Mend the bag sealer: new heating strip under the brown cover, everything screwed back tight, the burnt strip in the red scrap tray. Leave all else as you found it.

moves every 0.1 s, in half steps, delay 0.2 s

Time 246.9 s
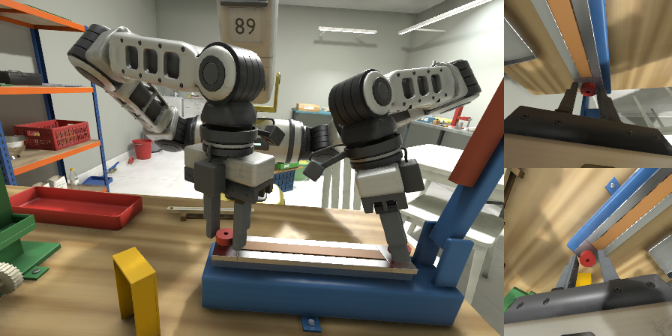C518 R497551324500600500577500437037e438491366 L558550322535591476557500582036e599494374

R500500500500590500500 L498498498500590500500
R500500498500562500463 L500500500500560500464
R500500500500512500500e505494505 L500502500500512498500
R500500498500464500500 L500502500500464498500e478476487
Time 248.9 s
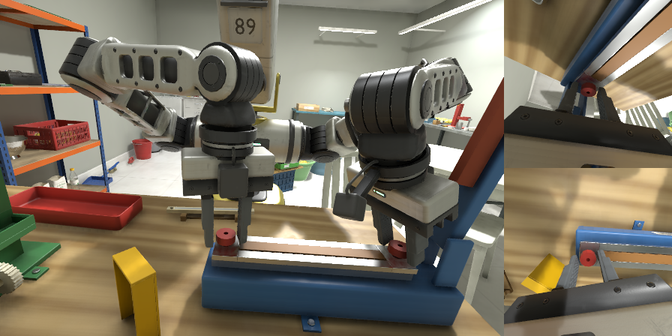C518 R497552324500600500598500518036e436496363 L558550322540591511474500596036e587493367

R500500500502622500500 L498500498500620500500e571514544
R500500500500622500500 L498500498500620500500
R500500500500618500500e516472518 L498500498500618500500
R500500500502612500500 L498500498500612500500
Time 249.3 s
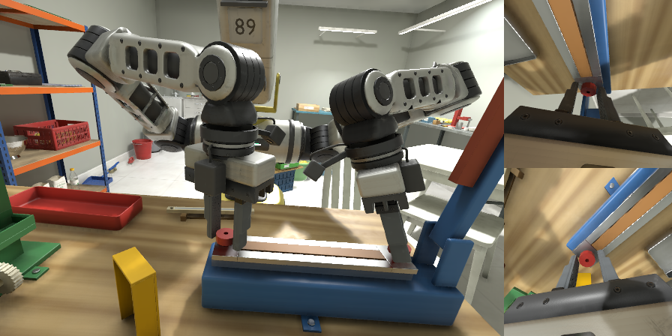C518 R497551324500600500577500436036e438491366 L558550321535591476557500582036e599494374

R500500500500590500500 L498500500500592500500
R500500500500562500464 L498502500500562498464
R500500500500512500500 L500500500500512498500e503500506
R500500498500464500500e496504497 L502500500502464500500
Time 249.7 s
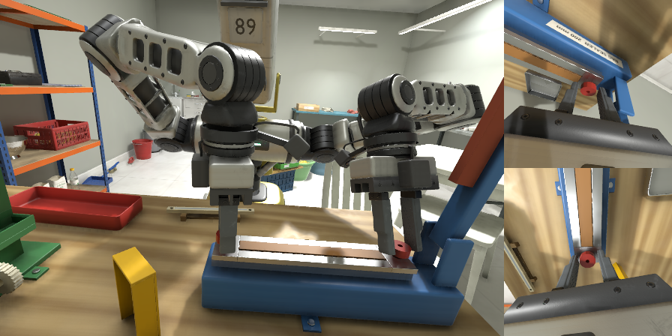C518 R497551324500600500509500400036e441486370 L558550321507590458599501517036e615504384

R500500498500422500500 L502500500502422500500
R500500498498396500500 L502500502500396500500
R500500498498382498500e482524483 L502500502500384500500e422456453
R500500498498378498500 L500500502500380500500
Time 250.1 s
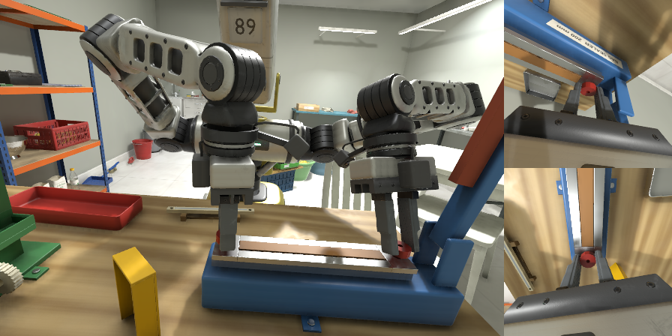C518 R497551324499600500526500403027e441487369 L558550321515591461594500535026e611500382

R500500498498378498500 L500500502500378500500
R501500496498378498500e486526484 L500500502500380500500e431488460
R501500496498378498500 L500500502500382500500
R501500496498386498500 L498498502500388498500
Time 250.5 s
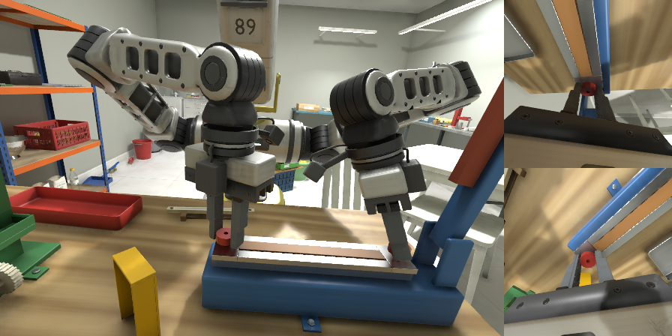C518 R497551324499600500590501457027e438493365 L559550322539591486533500594026e595494372

R501500496498408498500e491518491 L498498500500410498500
R501500496498432498500 L498498500500436500500
R503500496498462498500 L498498498500464500500
hold
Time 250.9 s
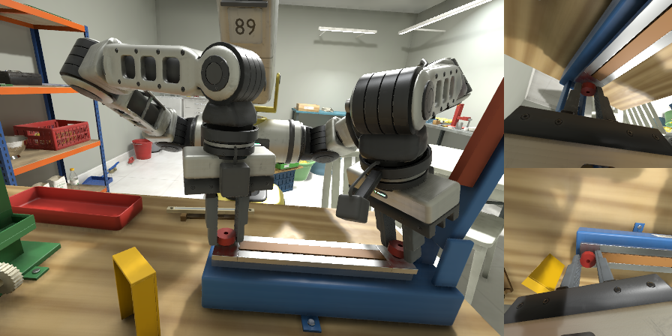C518 R497551324499600500594501535027e436497363 L558550322538591519456500590025e586494366

hold
R503500496500522498510 L498498498500524500511
R503500496500548498509 L499498496500552500500e507488511
R500500500500578498500 L501500496500582500500
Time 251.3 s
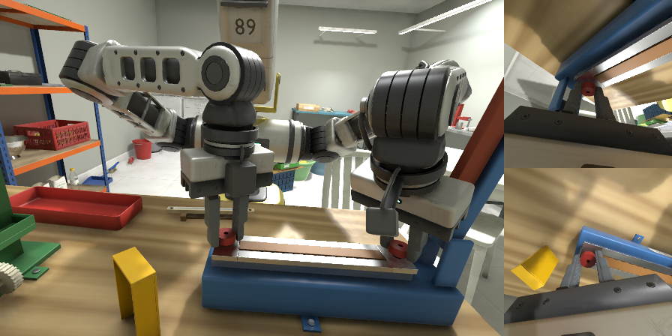C518 R497551324499600500587501549027e436498362 L558550323535590525442500582025e585495365

R500500502500602498500e504476515 L502500498500602500500
R500500500500616500500 L500500498500614502500
R502498500500620500500 L500500498500620502500e561502539
R500498500500622500500 L500500498500622500500
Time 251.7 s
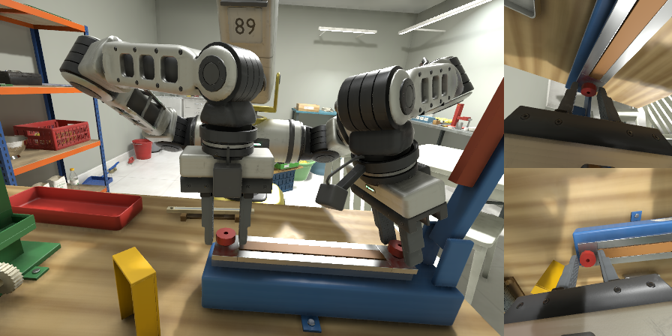C518 R497552324500600500600500498036e436495364 L558550322543590503494500600036e589493368

R500500500502620500500e516474516 L498500498500620500500
R502502500502618500500 L498502498500618500500
R500500500500612500500 L498500500500612500500e570544548
R500500500500590500500 L498500500500590498500
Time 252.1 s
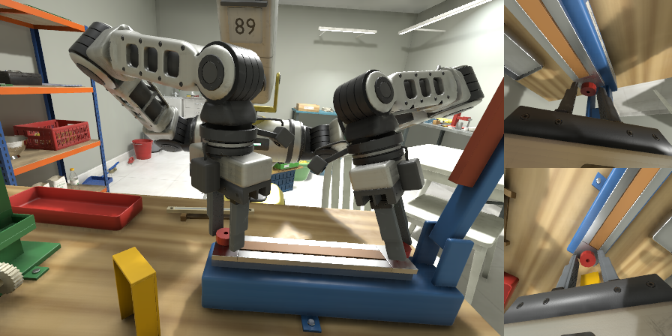C518 R497551324500600500561500421036e439490367 L558550321528591469574500568036e604496377

R500498500500562500464 L498500500500560498464
R500500498500512500500 L500502500500512500500
R500500498500464500500 L502500500502464500500
R498500498500424500500e489512490 L500500500502422500500e452460467
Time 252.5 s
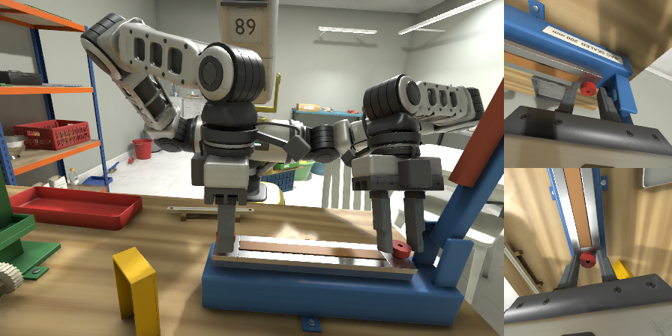C518 R497551324500600500499500400025e442486370 L558550321503590457600500508031e616504385

R498498498498396500500 L502500500502396500500
R498498498498382500500 L502500502500384500500e420454452
R498498498498378500500 L502500502500378500500
R499498496498378500500e486524484 L500500502500376498500
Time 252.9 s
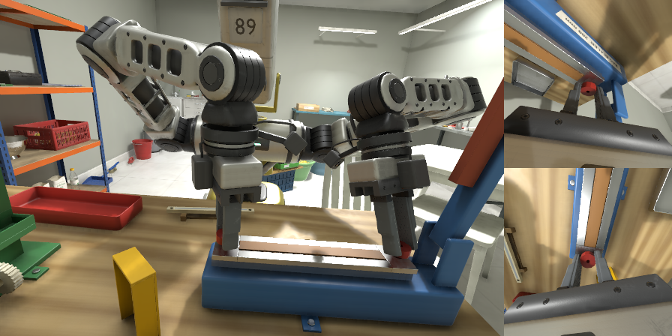C518 R497551324500600500545500411025e440489368 L558550321522591464585500553026e607498379

R501498496498378498500 L500500502500378498500
R501498496498380498500e488522488 L498500502500382500500e442496466
R501498496498386498500 L498500502500388500500
R501500496498406498500 L498500500500408500500
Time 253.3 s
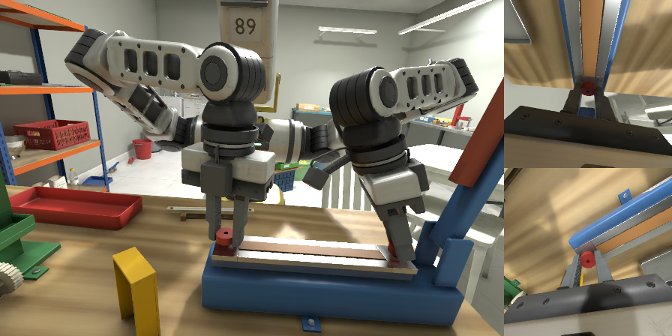C518 R497551325499600501598501479025e437494364 L559550322542591495512500599026e592493370

R501500496498436498511 L496500499500438500510
R503500496498486498500 L498500498498486500500
R502500498500534498500e501490506 L498500498500534500500
R500498500500576498500 L500500498500576500500
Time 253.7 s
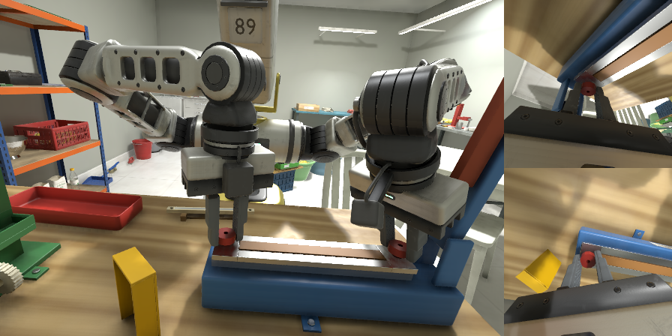C518 R497551324499600500590501544033e435498362 L558550322536591522449500586031e585495365

R500498500500602500500 L502500498500602500500e533488527
R500500500500614500500 L500500498500616500500
R502500500500620500500e512474516 L500498498500620500500
R500500500502622500500 L501500496500620500500
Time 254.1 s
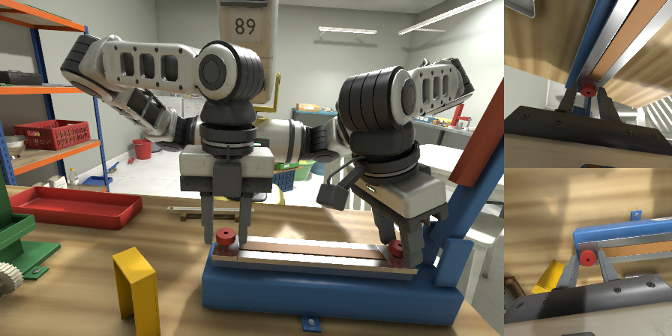C518 R497551324500600500600500498036e436495364 L558550322542591503493500600036e589493368

R502500500502622500500 L498500498500620500500e576526547
R502500500500618500500e516472518 L496500497500618500500
R500500500500612500500 L498500500500612500500
R500500500500590500500 L500500500500590500500
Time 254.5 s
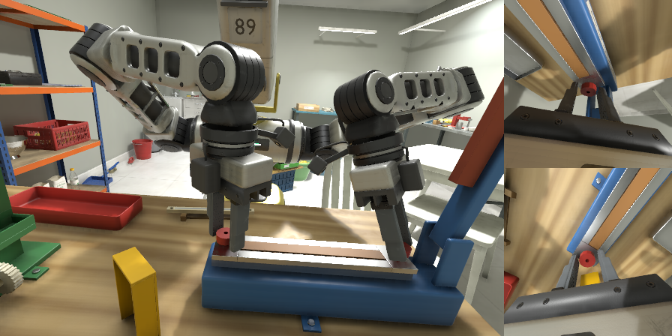C518 R497551324500600500561500421036e439490367 L558550321529591469574500568036e604496377

R500500500500562500464 L500502500500562498464
R498500500500512500500 L498500500502512498500
R498500498500464500500e496504497 L500500500502464500500e476476487
R498500498498424500500 L502500500502422500500
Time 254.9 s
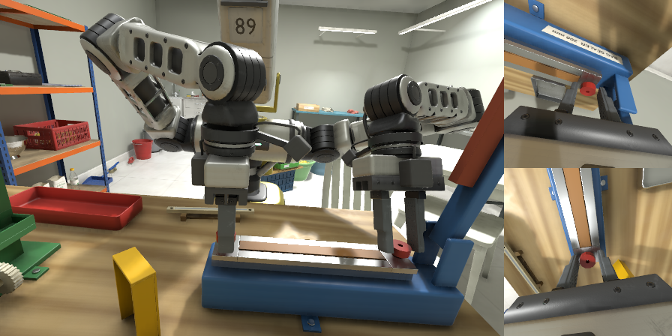C518 R497551324500600500499500400027e442486370 L558550321503590457600500508035e616505385

R498500498498396500500 L502500500500396500500
R498500498498384500500e482524483 L502500500500384500500e422456451
R498500498498380498500 L502500502500380500500
R499500496498378498500 L500500502500378498500
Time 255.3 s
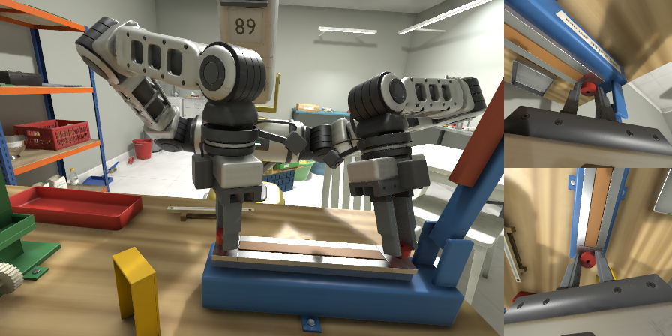C518 R497551324500600500545500411027e440489368 L558550321522591464585500553027e607498379

R499500496498378498500e488524486 L500500502500378498500e429488460
R501500496498380498500 L500500502500382498500
R501500496498386498500 L498500502500390500500
R501500494498408498500 L498500500500410500500
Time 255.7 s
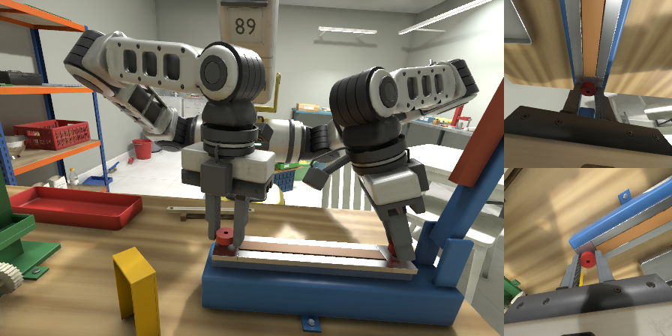C518 R497551325499600501598501479027e437494364 L559550322542591495511500599027e592493370

R501500494498436498510 L498498500500438500510
R503500494498486498509e498498502 L498500498500488500500
R503500496498534498500 L500500498500538500500
R502498502500576498500 L502500500500578500500e518486519
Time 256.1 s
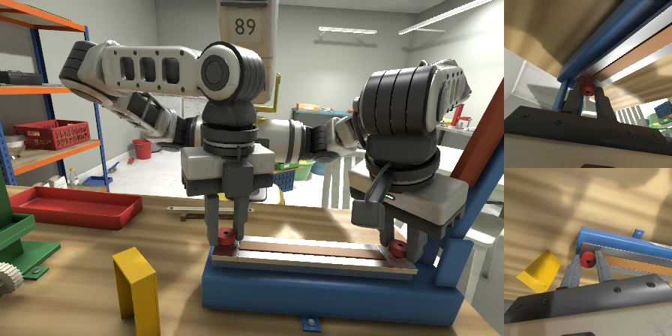C518 R497551324499600501590501544029e435499362 L558550322536591522448500585037e585495365

R500500502500602500500 L500500498500602500500
R500500500500614500500e510476514 L501500496500616500500
R502500500502620500500 L501500496500620500500
R500498500502622500500 L500500498500620500500e571514544
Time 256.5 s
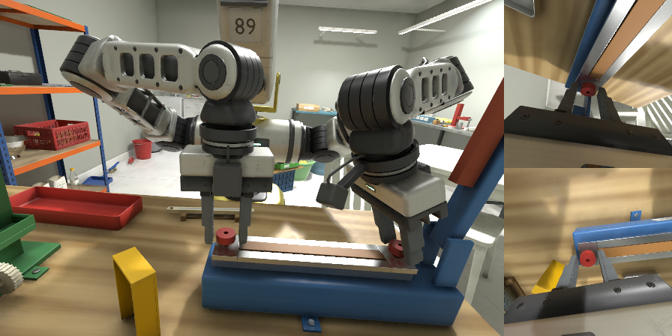C518 R497551324500600500600500498036e436495364 L558550322542591503494500600037e589493368

R500500500500622500500e514472518 L498500498502620500500
R500500500500618500500 L496498497502618500500
R502500500500612500500 L498500500500612500500
R500500500502592500500e514480514 L498502500500590500500
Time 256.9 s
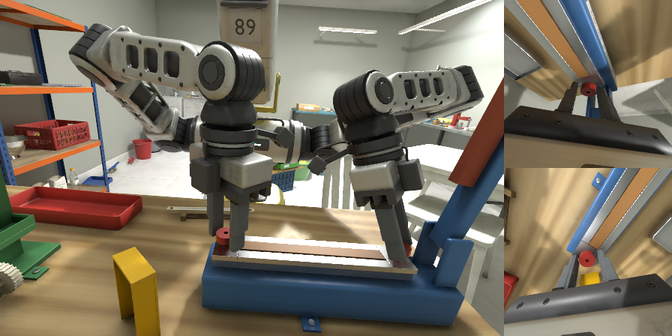C518 R497551324500600500561500421036e439490367 L558550321529591469574500568037e604496377

R500500502500562500464 L500502500500560500463
R500500500500512500500 L500500500500512500500
R500500498500464500500 L500500500500464500500e478478487
R500500498500422500500 L500500500502422500500
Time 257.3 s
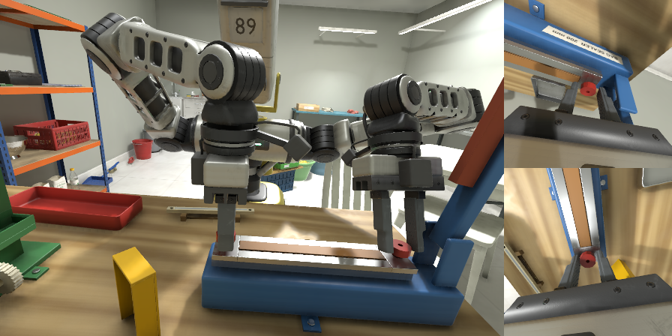C518 R497551324500600500499500400026e442486370 L558550321503590457600500508026e616505385

R498500498498396498500e484522486 L502500500502398500500
R498500498498382498500 L502500500500384500500e422454453
R498500498498378500500 L502500502500378500500
R501500496498378500500 L500500502500378500500
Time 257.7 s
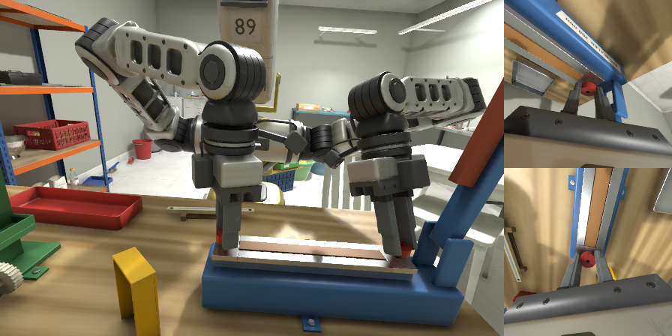C518 R497551324500600500545500411025e440489368 L558550321522591464585500553026e608499379

R501500496498378498500e488526484 L500500502500380498500e431488460
R501500496498380498500 L500500502500382498500
R501500496498386498500 L498500502500388500500
R501500496498408498500 L498500500498410500500
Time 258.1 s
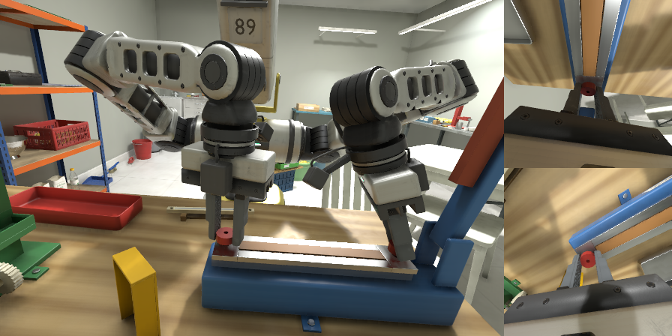C518 R497551325500600501598501479025e437494364 L559550322542591495512500599026e592493370

R501500496498434498500e495510495 L498500500498436500500
R503500496498462498500 L498500498498466500500
L498500498498488500500
hold
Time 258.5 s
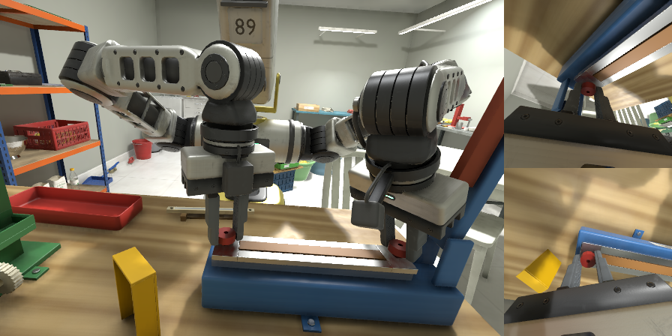C518 R497551324499600501590501545025e436498362 L558550323536590523447500585025e585495365

hold
R503500496498524498511 L498500498498524500511
R503500496498550498500 L499500496498552500500e507488511
R503500496498580498500 L501500496500580500500
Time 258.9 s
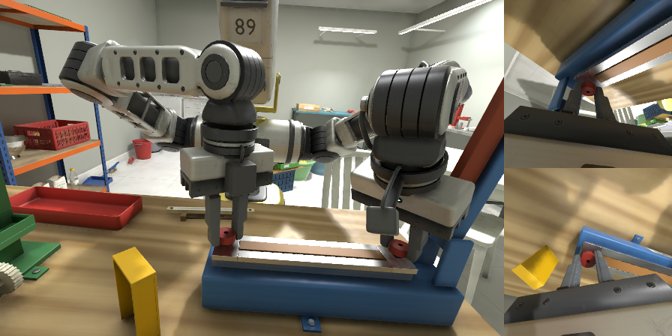C518 R497551324499600501587501550025e436498362 L558550323535590525442500582025e585495365

R500500500500602498500e504478513 L502500498500602500500
R500500500500614500500 L502500498500616500500
R502500500500620500500 L500498498500620500500e561502539
R502500500502622500500 L499500496500620500500
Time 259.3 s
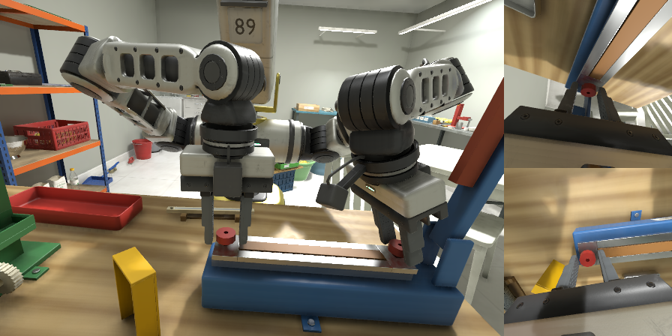C518 R497551324500600500600500498036e436495364 L558550322542591503493500600036e589493368

R500500500502622500500e514474516 L498500498502620500500
R500500500500618500500 L498500498502618500500
R500498502500612500500 L498500500500612500500e572544548
R500500500500590500500 L498502500500590500500
